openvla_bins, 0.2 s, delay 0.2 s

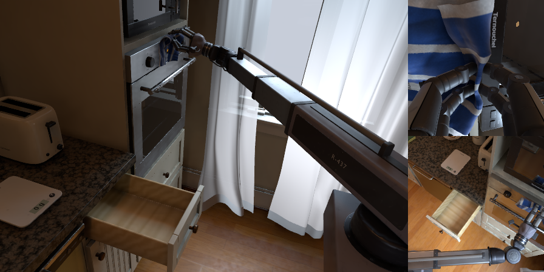R -133 -429 1304, -91 -40 12, 27 -79 -55, 0, tips 18 -4 145, 18 9 147, -18 7 147, -18 -8 145. Camera 1649, 8 -85 -52

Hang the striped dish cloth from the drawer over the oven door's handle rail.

126 146 139 121 138 111 0 128 128 128 128 128 128 128 128 128 128 128 128
